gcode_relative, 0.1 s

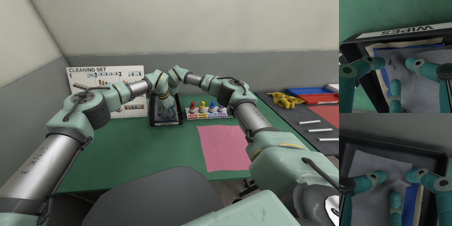R 742 -214 47, 49 5 -87, -46 -84 -30, 35, tips 0 -25 146, 22 13 147, -22 13 146. L 567 -167 45, 7 -22 -97, -13 97 -23, 36, tips 0 26 146, 22 -13 147, -23 -13 146. Base. Head -17 43. Camera 106 -27 509, 70 -22 -69, -30 -96 0

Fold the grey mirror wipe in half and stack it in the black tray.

T1 G91 G1 X-0.2 Y-0.4 Z3.7 A0.0 B0.0 C0.0 S34.9
T2 G91 G1 X-0.2 Y-0.5 Z3.2 A0.0 B0.0 C-0.3 S35.6
